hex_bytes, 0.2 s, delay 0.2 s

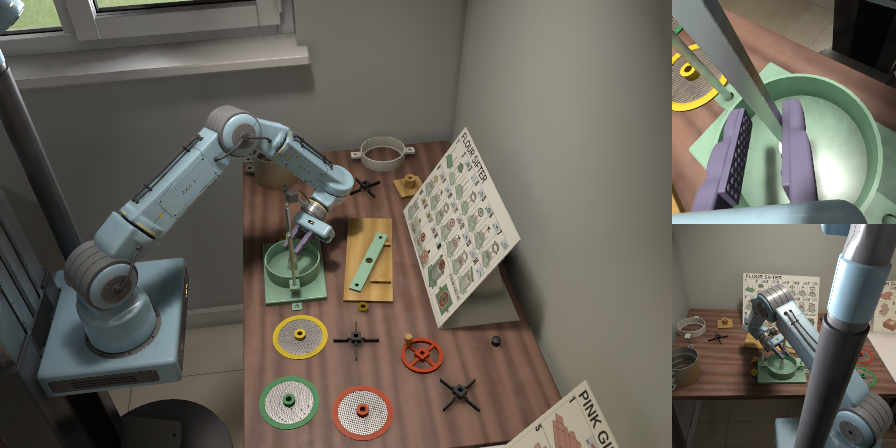R -151 1056 1110, -58 38 -72, -78 0 62, 23. Camera 1153, -2 67 75, 100 4 0

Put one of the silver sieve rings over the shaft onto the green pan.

8FF81378D800800800AD1
